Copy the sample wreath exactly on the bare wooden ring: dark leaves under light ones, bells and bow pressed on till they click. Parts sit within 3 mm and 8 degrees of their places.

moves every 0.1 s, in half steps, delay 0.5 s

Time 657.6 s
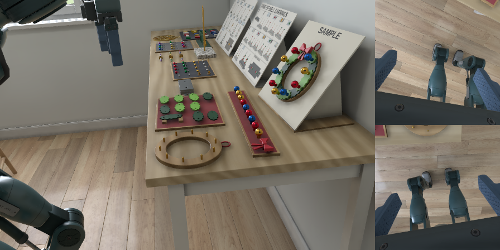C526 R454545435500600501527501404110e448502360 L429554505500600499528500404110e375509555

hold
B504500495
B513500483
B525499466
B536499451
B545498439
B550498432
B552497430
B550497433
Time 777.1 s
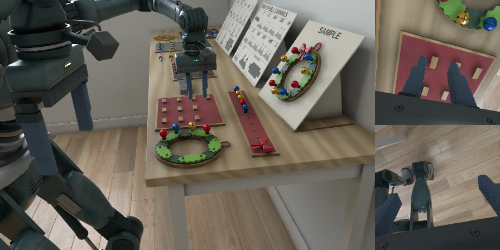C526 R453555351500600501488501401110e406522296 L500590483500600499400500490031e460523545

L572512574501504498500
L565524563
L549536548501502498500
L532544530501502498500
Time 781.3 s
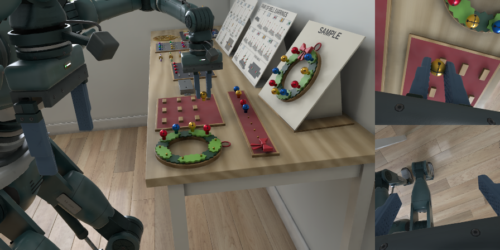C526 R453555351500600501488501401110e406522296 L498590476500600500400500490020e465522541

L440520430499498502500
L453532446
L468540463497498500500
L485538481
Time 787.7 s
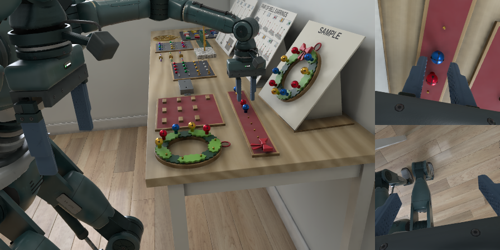C526 R453555351500600501488501401110e406522296 L536602498500600500400500496031e472529533

L498516499
L498508499
hold
hold
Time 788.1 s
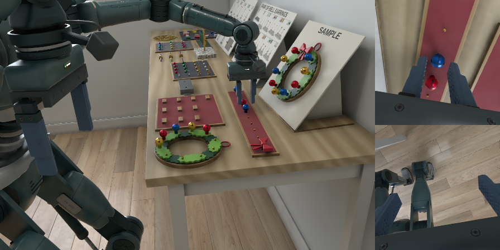C526 R453555351500600501488501401110e406522296 L536606498500600500400500496031e473530532

L500498500500500500480
hold
L500500500
hold
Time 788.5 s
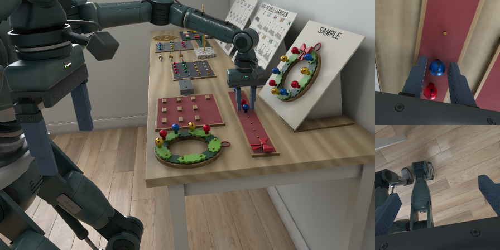C526 R453555351500600501488501401110e406522296 L536610498500600500400500496031e473532532

hold
hold
hold
hold
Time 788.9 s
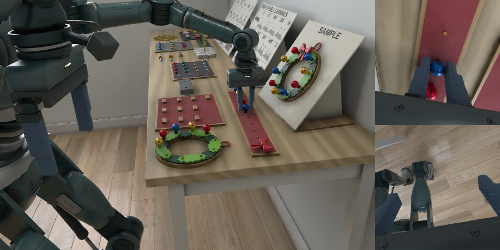C526 R453555351500600501488501401110e406522296 L536610498500600500400500496021e473532532

L500502500
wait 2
L500478500
L498450496
L487426485500498500500e491462511
L471422469e486458515
L453434450500496500500e486464515
L438456434
L431476423499496502500
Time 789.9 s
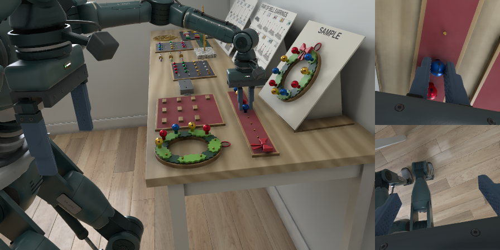C526 R453555351500600501488501401110e406522296 L536609498500600500400500496020e473532532

L426492419
L423500417500498503500
L424500418502496501500e516486477
L424502418
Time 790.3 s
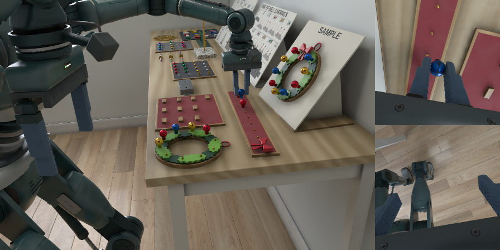C526 R453555351500600501488501401110e406522296 L530594492501600500400501495020e470524535

L424500418499498502500
L424500415497498500500
L426500417499496502500
L424502418499496502500
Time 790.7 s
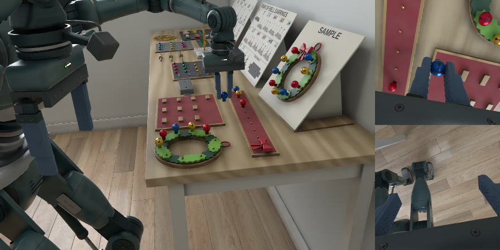C526 R453555351500600501488501401110e406522296 L515590475500600500400500492020e471522534

L424504418e530492435
L429512425500498500500
L439520432500496500500
L452532447
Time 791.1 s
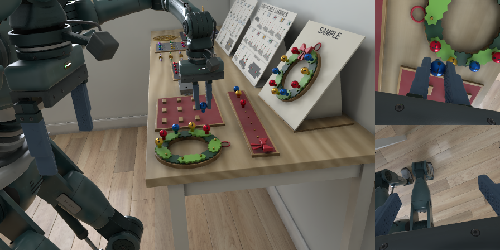C526 R453555351500600501488501401110e406522296 L499590458500600500400500490020e475520527

L467540464
L484538482
L493530492
L498518499
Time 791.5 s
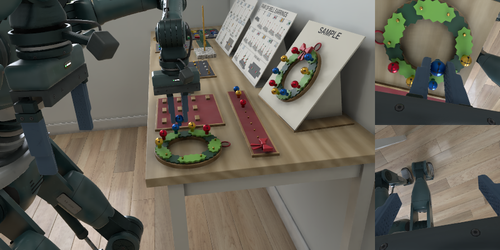C526 R453555351500600501488501401110e406521296 L483591441500600500401500488020e481519514

hold
hold
hold
L500500500
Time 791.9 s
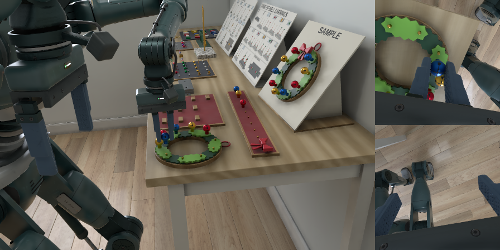C526 R453555351500600501488501401110e406521296 L476599433500600500401500487020e485524505

L500502500
L500512500500498500500
L500522500
L498524499
L500518500
L500514500
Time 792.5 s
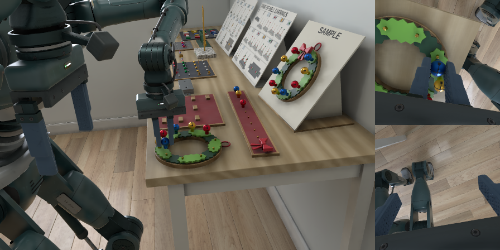C526 R453555351500600501488501401110e406521296 L476601433499600500401499487020e485525504

L500516500
L500518500e501504496
L500522500
L500522500
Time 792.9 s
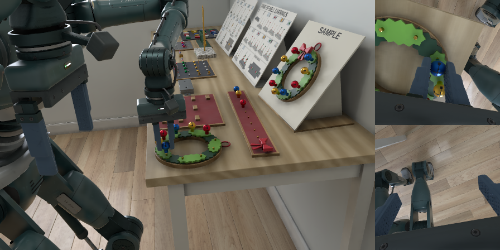C526 R453555351500600501488501401110e406521296 L476604433499600500401499486020e485527504

hold
L500514500
L500506500
L500500500
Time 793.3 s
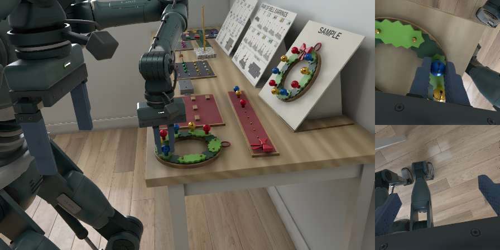C526 R452555351500600501488501401110e406521296 L476606433500600500401500486020e485528503

L500498500
L500496500
hold
hold
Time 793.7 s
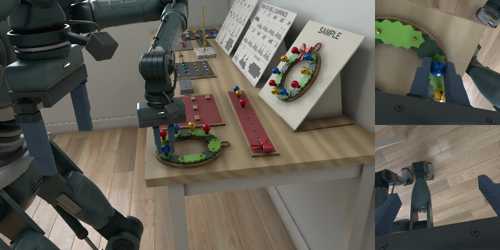C526 R452555351500600501488501401110e406522296 L476606433500600500401500486020e485528503

hold
L500500500
L500502500500500500511
hold
hold
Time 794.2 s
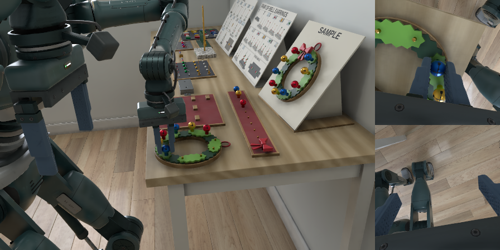C526 R453555351500600501488501401110e406522296 L476606433499600500401499486020e485528503

hold
L500496500
L500476500
L502454504
L514438518
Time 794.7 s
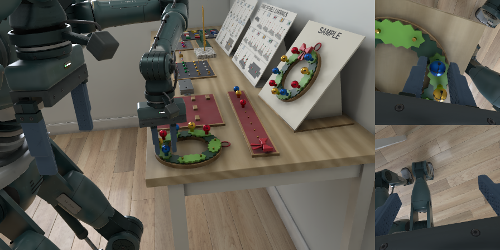C526 R453555351500600501488501401110e406521296 L476606433499600500401499486031e485528503

L527436537500502500500
L546450558e475468564
L559470574500504500500
L564486583
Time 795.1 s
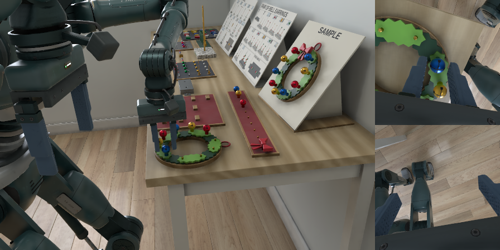C526 R453555351500600501488501401110e406522296 L476603433499600500401499486031e485527504

L568496586502504501500
L568500586
L566500584500502500500
L566500584501504498500e467502548
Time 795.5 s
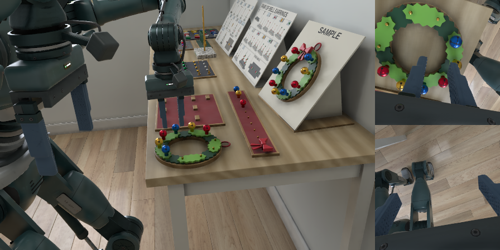C526 R453555351500600501488501401110e406522296 L485591444500600499401500487031e480519517

L566500584e473498535
L568500586501502498500
L566500584500502500500
L566500584500504500500
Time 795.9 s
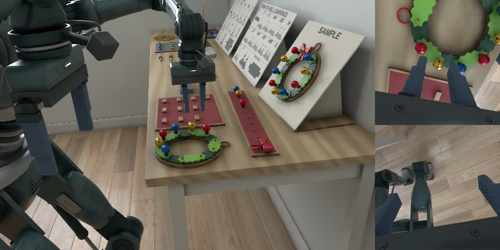C526 R453555351500600501488501401110e406522296 L497590460499600500401499489031e475521528

L566500584
L566502584501504498500e495502506
L566504582
L561514575501502498500
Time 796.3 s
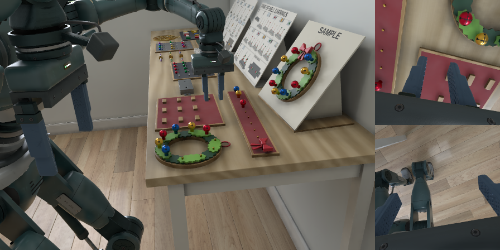C526 R453555351500600501488501401110e406522296 L511590477500600500400500491031e468521536

L551526565501502498500
L539536548501504498500
L525542530
L513540513
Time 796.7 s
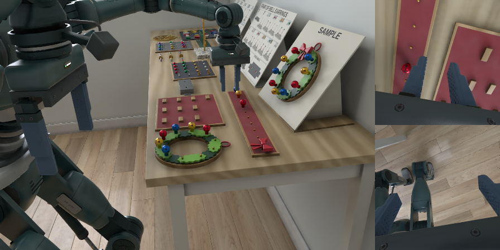C526 R453555351500600501488501401110e406522296 L525591495499600499400499494031e466523540

L506532505
L502518501
hold
hold
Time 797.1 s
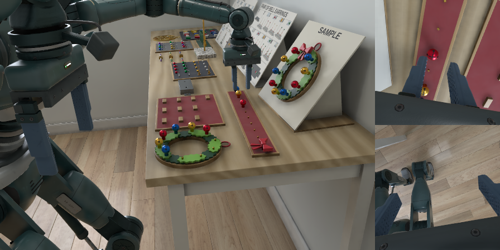C526 R453555351500600501488501401110e406522296 L535597508500600500400500496031e467526538

hold
L500518500
L500536500e506506495
L498540499e505508494
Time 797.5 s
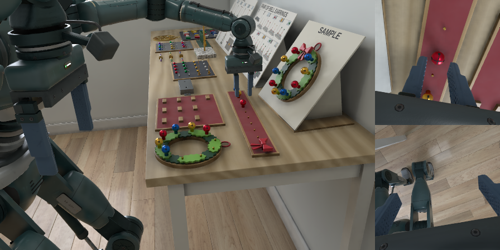C526 R453555351500600501488501401110e406522296 L536602509500600500400500496031e469529537

L501528498
L500518500
hold
hold
L500500500500500500480
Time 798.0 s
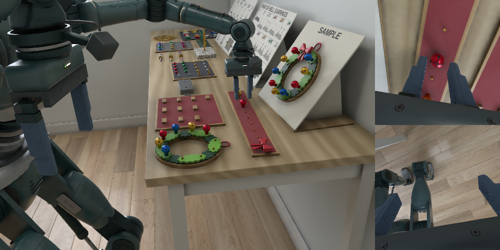C526 R453555351500600501488501401110e406522296 L535606509500600500400500496031e469530537

hold
hold
hold
hold
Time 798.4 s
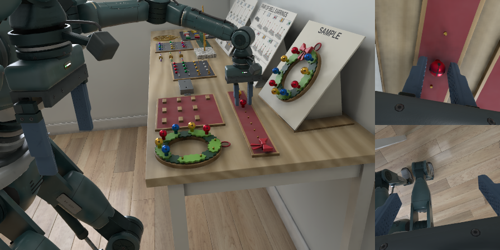C526 R453555351500600501488501401110e406522296 L536610509500600500400500496031e470532536

hold
L498476499
L497450498
L491428485500498500500
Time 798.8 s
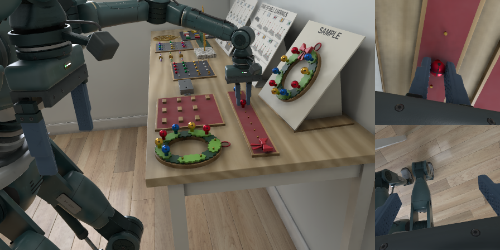C526 R453555351500600501488501401110e406522296 L536610509500600500400500496020e470532536

L481424470
L467436444500498500500
L455454427499496502500e497470500
L448474414e502476494
L445490409499498502500
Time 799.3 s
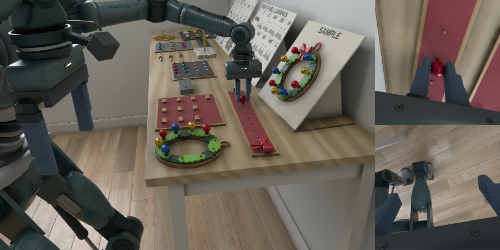C526 R453555351500600501488501401110e406522296 L535605509500600500400500496020e469530537

L443500407502498501500
L445500409500496500500
L443500407
L444500406499498502500
